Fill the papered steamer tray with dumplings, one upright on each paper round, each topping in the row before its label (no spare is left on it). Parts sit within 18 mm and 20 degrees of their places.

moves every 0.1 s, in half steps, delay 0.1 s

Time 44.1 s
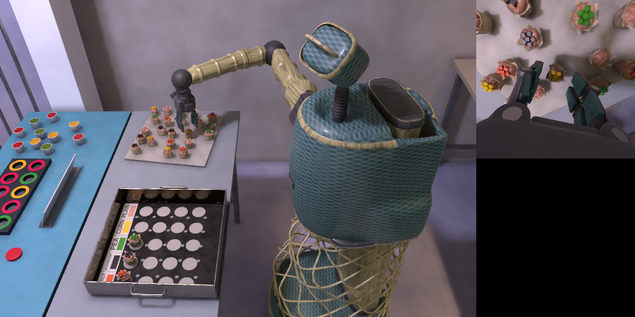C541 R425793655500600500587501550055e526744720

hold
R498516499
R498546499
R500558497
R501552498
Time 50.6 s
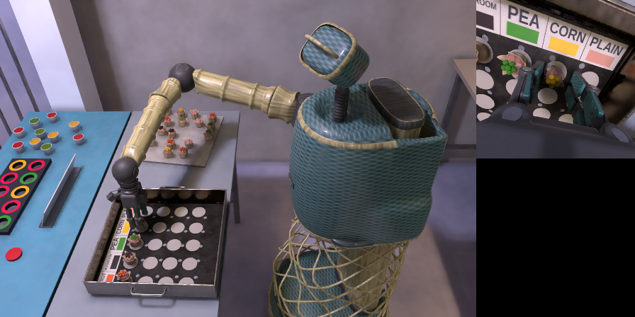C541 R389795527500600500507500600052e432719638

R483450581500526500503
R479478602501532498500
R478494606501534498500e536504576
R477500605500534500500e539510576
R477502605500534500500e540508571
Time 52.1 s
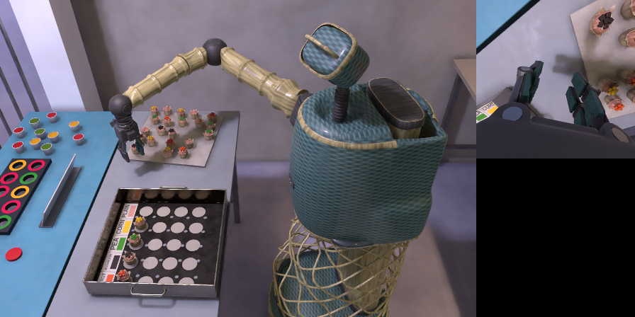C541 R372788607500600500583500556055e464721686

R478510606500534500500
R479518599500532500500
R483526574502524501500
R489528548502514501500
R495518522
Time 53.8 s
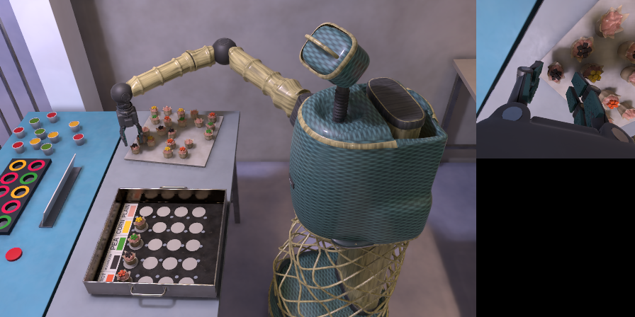C541 R367797633500600500595500531055e471725693

R501562498
R501546498500502500500
R501526498
R501512498
R500506497
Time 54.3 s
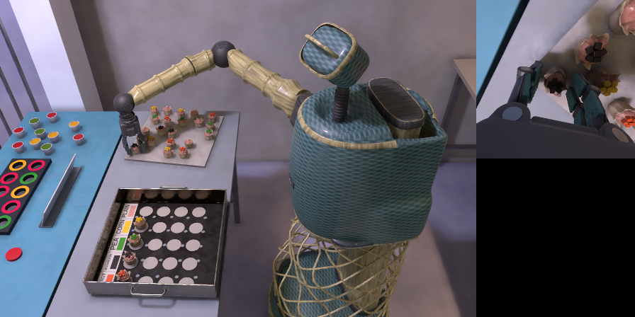C541 R367806633500600500595500531055e470728692

hold
hold
R501500498500500500484
hold
hold
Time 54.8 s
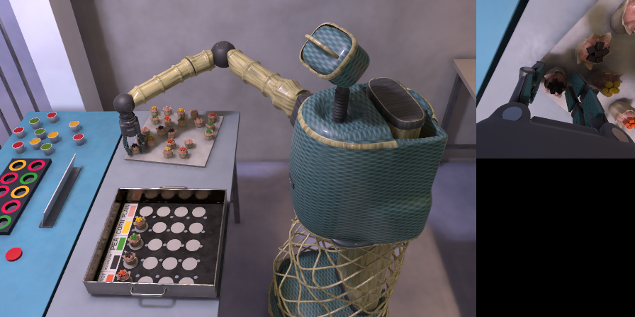C541 R367806633500600500595500531039e470728692

hold
R500500500500500500497
hold
hold
R501502498500500500497
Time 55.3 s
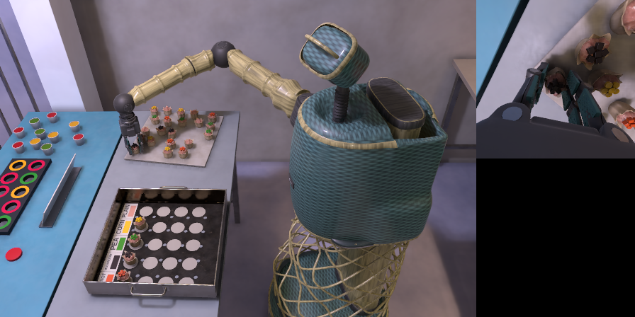C541 R367806633500600500595500531037e470728692

hold
hold
hold
hold
R501478498
R503454497e502494501
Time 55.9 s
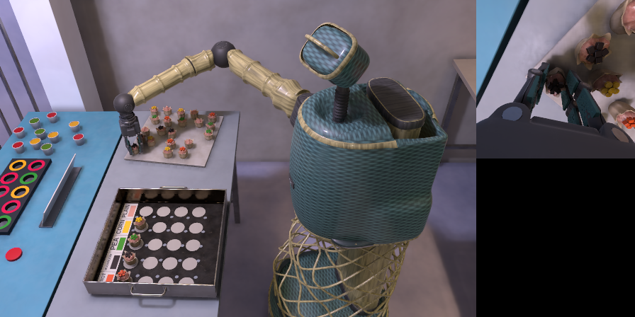C541 R367806633500600500595500531034e470728692

R504428488
R507420475500498500500
R514426445500496500500
R521446417501494498500
R525470399501488498500
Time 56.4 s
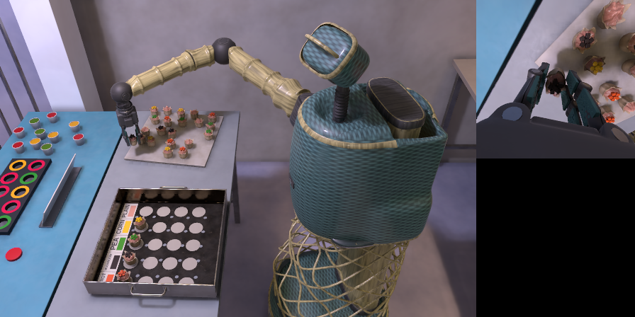C541 R370786622500600500594500533034e469722690

R525486394500484500500
R527496393500480500500
R527500393500476500500e463492463
R529502392500472500500e460494457
R529504392500470500500e460492454
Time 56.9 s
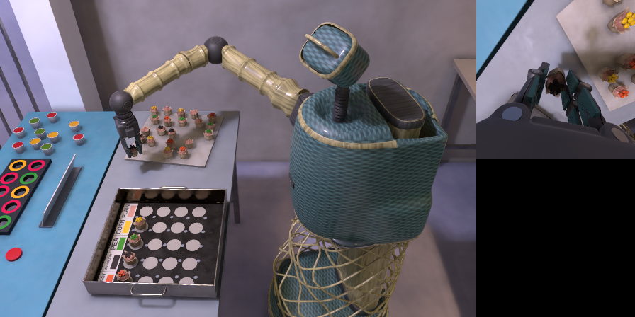C541 R377784594500600501586500551034e459718681

R527500393498468499500e459490452
R527500393498466499500e459490449
R527502393500464500500e457490442
R527502393500464500500e458492440
R527500393500462500500
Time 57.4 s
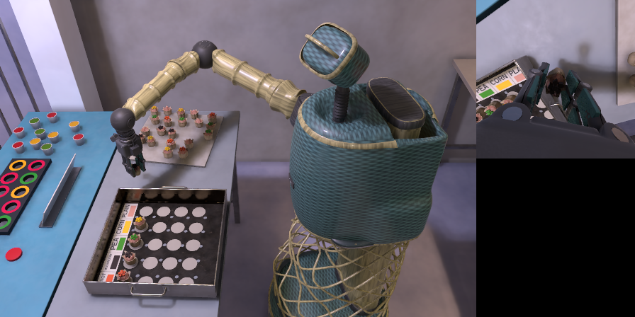C541 R383784568500600501568499573034e448716666

R527502393500462500500
R527502393498464499500
R527502393498466499500
R527500393499466502500e462498426
R527500393499468502500
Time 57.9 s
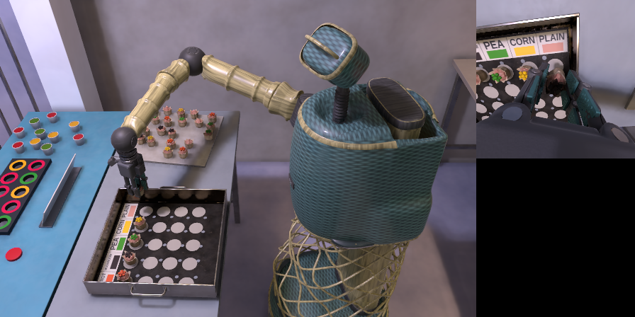C541 R390784540500600501540499592034e437713646

R526502395500470500500
R526502395500472500500
R527502393499476502500
R529502395497480500500
R528506396498484499500e478504413
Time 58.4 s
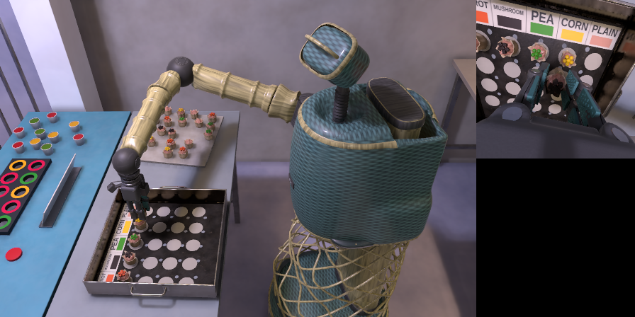C541 R398784508500600500513500599034e429712623

R526514395500488500500e479512408
R524534401500492500500
R524554414
R515572443
R507582469
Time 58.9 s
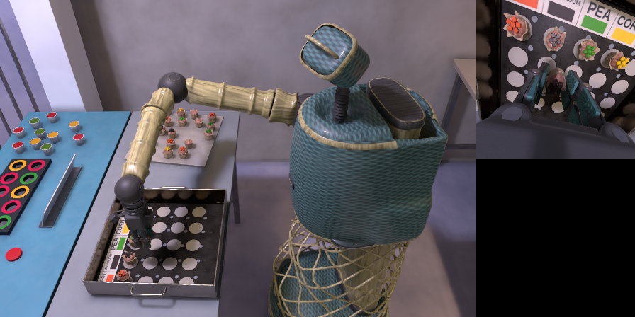C541 R404795485501600501507499600034e425718601

R502574491
R500558500
R500536500
R500522500
R500512500
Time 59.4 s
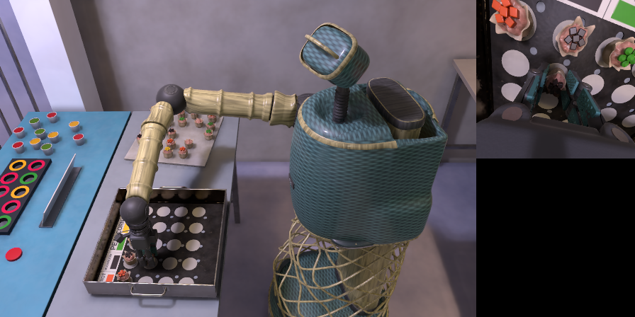C541 R404808483500600500507500600034e423724599

hold
hold
R502504501500500500518
hold
R500504500
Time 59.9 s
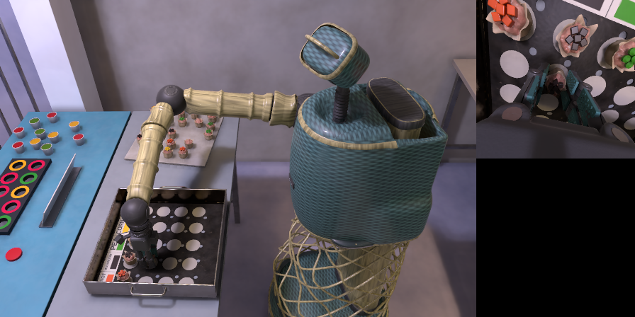C541 R404808483500600500507500600041e423725599

hold
R500488500
R500466500
R501440506
R501420514
